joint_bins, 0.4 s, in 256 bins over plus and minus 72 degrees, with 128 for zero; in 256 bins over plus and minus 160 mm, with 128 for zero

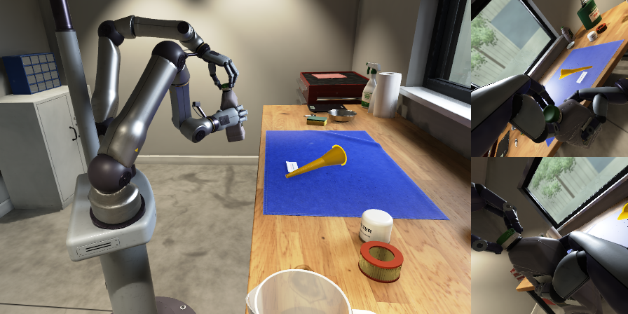R joints -44 48 125 19 -75 56, 515 144 152, 45 88 -12, 88 -42 20, 62, tips 19 15 137, 26 94 138, 6 93 138, -16 93 134. L joints -20 8 97 0 37 -37, 503 156 262, 23 -4 -97, -66 73 -19, 33, tips 16 -26 136, 25 -76 138, 5 -77 138, -14 -71 134. Camera 62 -1054 470, 34 86 -38, 93 -38 -3

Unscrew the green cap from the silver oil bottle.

128 128 128 128 128 128 112 128 128 128 128 128 128 128 128 128 128 128 128 122 122 155 59 108 228 45 128 128 128 128 128 129 128 128 128 128 128 128
